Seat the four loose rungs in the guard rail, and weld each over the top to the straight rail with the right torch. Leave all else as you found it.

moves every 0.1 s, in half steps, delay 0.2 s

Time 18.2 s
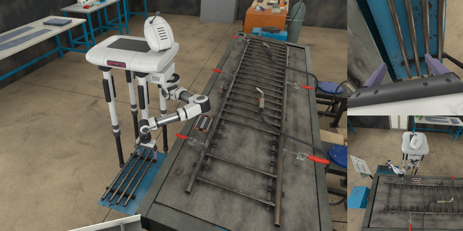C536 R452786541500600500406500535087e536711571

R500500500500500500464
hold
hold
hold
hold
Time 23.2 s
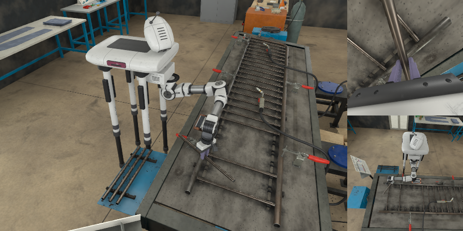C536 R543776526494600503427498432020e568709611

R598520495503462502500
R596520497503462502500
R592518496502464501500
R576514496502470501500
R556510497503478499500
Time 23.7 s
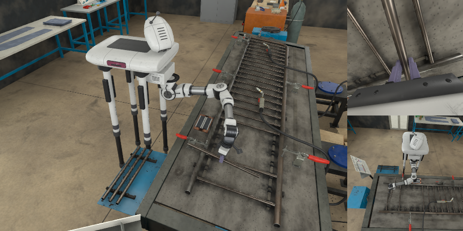C536 R571782525490599504458499409020e570714612

R530504497
R510500499
R500498500500500500500
hold
hold
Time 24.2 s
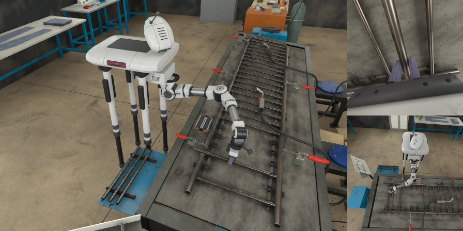C536 R577783524489599504465500406020e569716611

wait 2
R516520493
R535542489
R549562486
R556570483498498499500
R550572484
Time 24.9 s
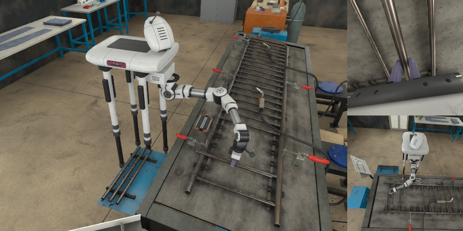C536 R583791522489599504465500407020e568722607

R539568487
R520558494
R506548499
R499536502
R496528500
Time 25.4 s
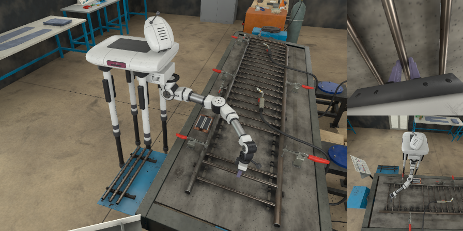C536 R592808520490599504465500406020e565733600

R496522500
R497520501
R499514502
R497504501
R494498501
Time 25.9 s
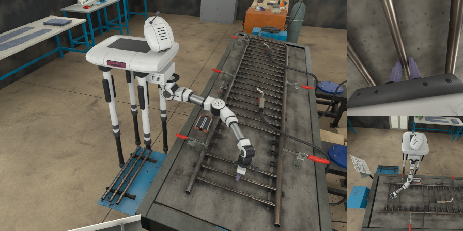C536 R591814520489599504465500406020e565736600

R494498501
R496498502
R494498501
hold
hold
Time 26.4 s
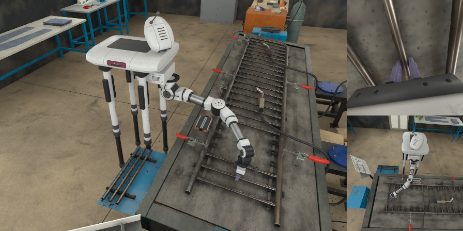C536 R590814520490599503466500406020e566736601

R494500501498500499517
hold
R494500501
hold
hold
hold
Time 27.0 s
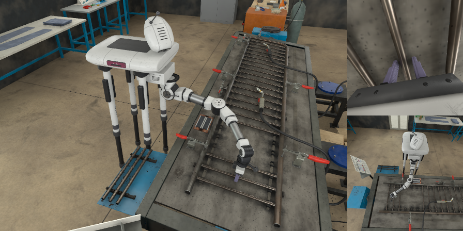C536 R589814520490599503466499406037e566735602

hold
hold
R500468500
R500436500
R498408499
R493398500502502501500
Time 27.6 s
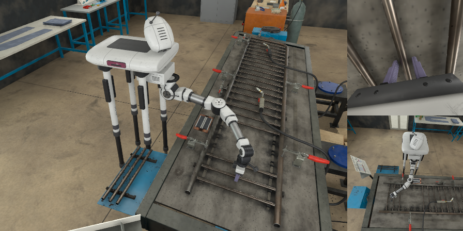C536 R590810520490599503466499406037e567732603

R486392503502506501500
R474396507500510500500
R455406512498518499500
R435420514498526499500
R418444517498534499500
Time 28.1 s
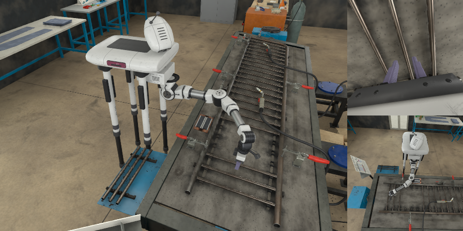C536 R585783521491600503460499408037e568716608

R412466520498536499500
R409482521498538499500
R407488520498538499500
R407492520496538500500
R407494520496538500500
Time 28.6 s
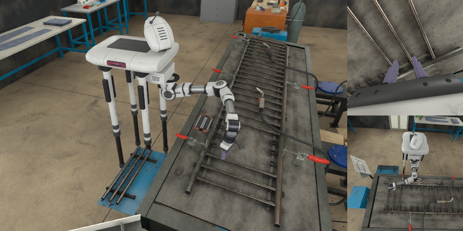C536 R563771526494600504434499425037e569708615

R407494520498538499500
R407492520498538499500
R406492519498538499500
R403494520498538499500
R400498520498538499500
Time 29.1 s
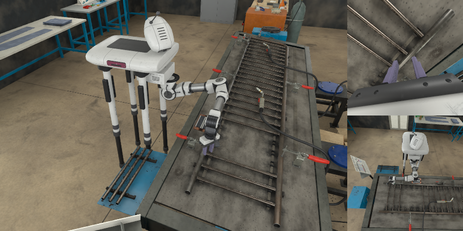C536 R538769532497600502412498453037e568704616

R397500521498536499500
R394504519497534501500
R392508518497534501500
R393512516498532499500
R393514516498530499500
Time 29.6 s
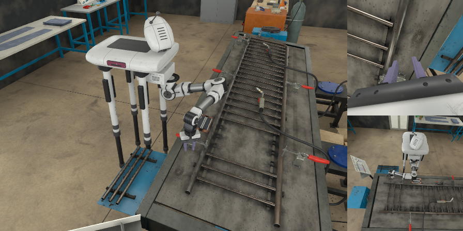C536 R511769537499600501401499485037e564702608

R393518516500526500500
R394522514500524500500
R394526514499524502500e455516432
R395528513499522502500e449520430
R395530513500520500500
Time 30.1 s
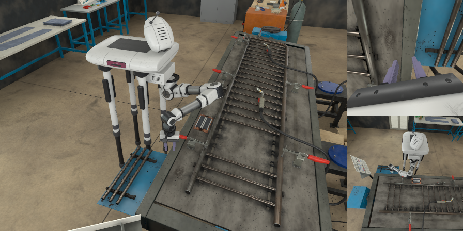C536 R482774542500600500401500511037e554703591

R397532511500518500500
R397532511499518502500
R401530511499518502500
R418524510500514500500
R440518505500510500500
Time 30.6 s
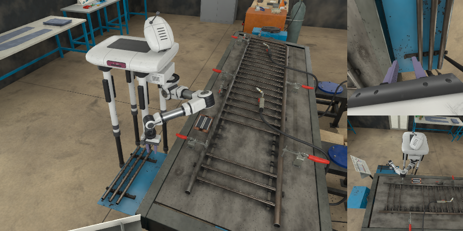C536 R452783546500600500405500530037e536708573

R469510504
hold
hold
hold
R498500499
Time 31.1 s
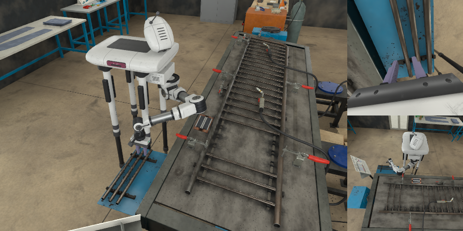C536 R444786547500600500406500534037e529709568

hold
hold
hold
R493518474
R481538448501502503500
R473552426
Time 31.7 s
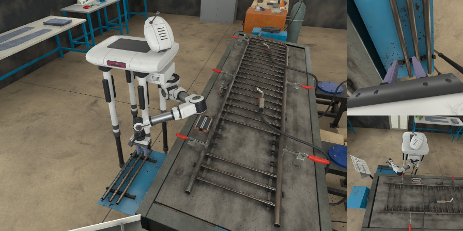C536 R443786546500600500406500534037e528710568

R471558418
R471564425499500502500
R477564439
R485556460
R493546481
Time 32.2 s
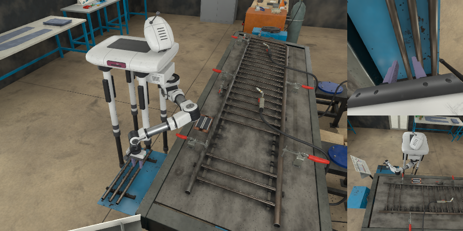C536 R436801527498600500406498535037e517722560

R497526493
hold
R500500500
R500500500500500500464
hold
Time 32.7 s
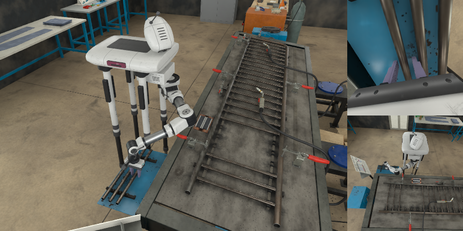C536 R435809523498600500406498535037e515726559

hold
hold
hold
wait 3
R500468500
R500434500
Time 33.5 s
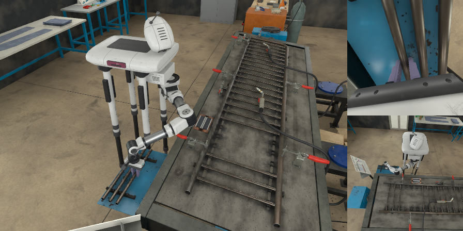C536 R435809523498600500406498535020e515726559

R500406500
R503394502
R516390501500496500500
R532396501500492500500
R556412504500488500500
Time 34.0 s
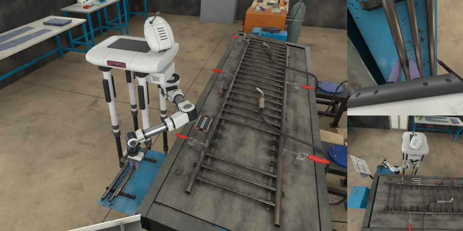C536 R436785523498600500406498534020e518714562

R578432507500482500500
R597456507500478500500
R606476507501476498500
R611486508501474498500
R610490509501474498500
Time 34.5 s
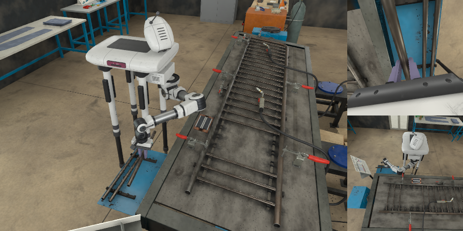C536 R455770525498600499402498520020e535704573

R610494512501474498500
R609496514501474498500
R609496518502474501500
R608498523502472501500e560504570
R608502527503472499500
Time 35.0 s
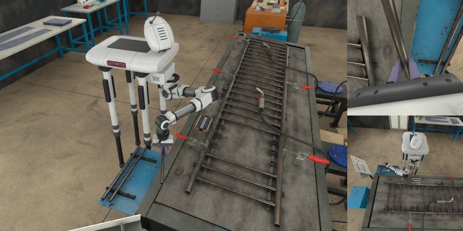C536 R487768528499600499400499493020e553702591

R606504531503472499500
R604506534503470499500
R604506537502470501500
R604510541502470501500
R602512545503470502500
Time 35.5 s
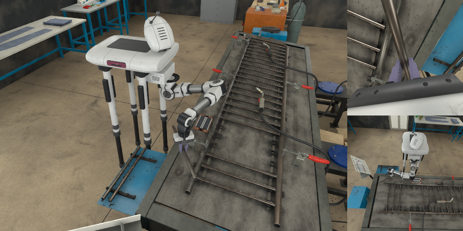C536 R516770537498600501406498467020e566703611

R599514545504470500500
R598514547504470500500
R597514549502470501500
R597514549502470501500
R597514549503470502500
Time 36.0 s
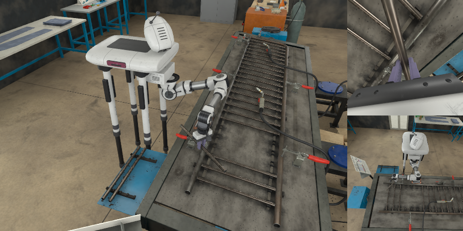C536 R540773548496600503417498444020e573704633

R597514549503470502500
R597514549503470502500
R597516549503470502500
R597516549503470502500
R597514549502470501500
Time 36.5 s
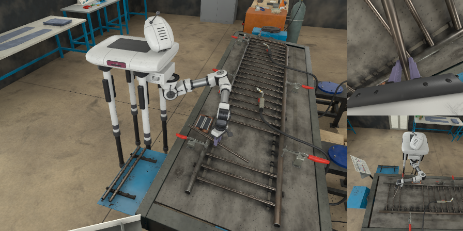C536 R566778561493600504436498423020e574707649

R595514548502470501500
R592514546503472502500
R575512538504478500500
R556508528503484499500
R528502515501490498500
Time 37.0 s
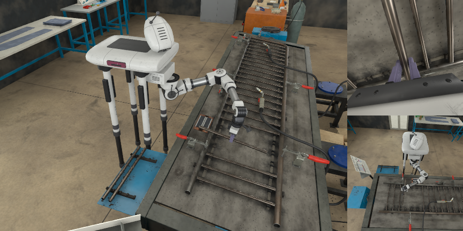C536 R592782573489599504459499409020e575710657

hold
R500498500
hold
hold
hold
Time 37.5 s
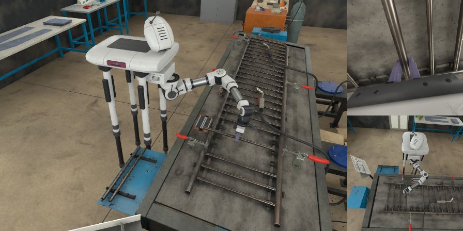C536 R597783576490599504465500406020e575711658

hold
R516520493
R533542488
R548562483
R552570481498500499500
R547572482
R536570487
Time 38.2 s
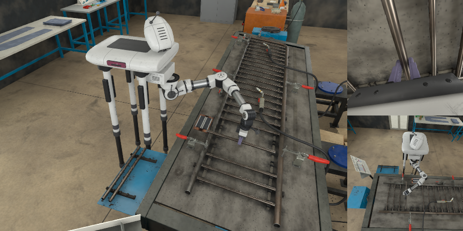C536 R605793573489599504465500406020e577719652

R520560494
R506548499
R497534501
R496528502
R497524501
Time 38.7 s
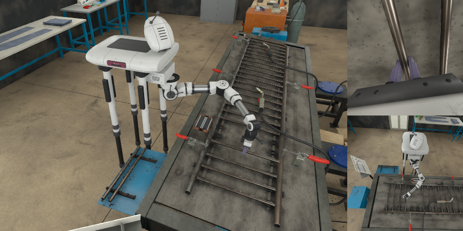C536 R611809571490599503465500406020e578728647

R497520501
R497512501501500503500
hold
R497504501
R493498503
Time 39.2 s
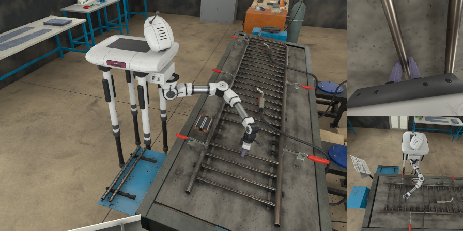C536 R610814571489599503465499406020e578731646

hold
R496498502
hold
hold
R497500501500500500517
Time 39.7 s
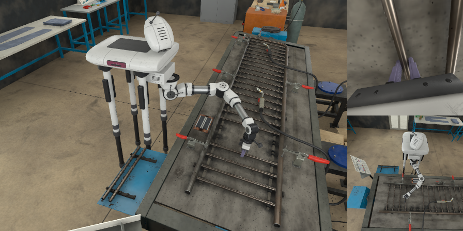C536 R609814571489599503465499406020e578730647

hold
hold
R497498501
hold
hold
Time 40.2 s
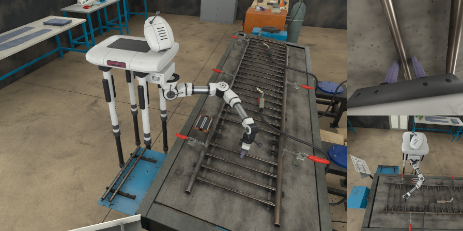C536 R609814572489599503465499406037e578730648

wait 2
R500468500
R498436499
R497408501
R496398500500502500500
R487392494498506499500
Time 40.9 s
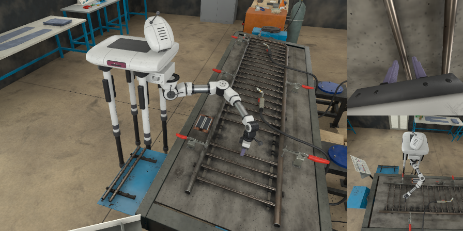C536 R609803572490599503465499406037e577724649

R472396492498510499500
R452408486500516500500
R433424479500522500500e491462504
R415446473498528499500
R406464470498532499500
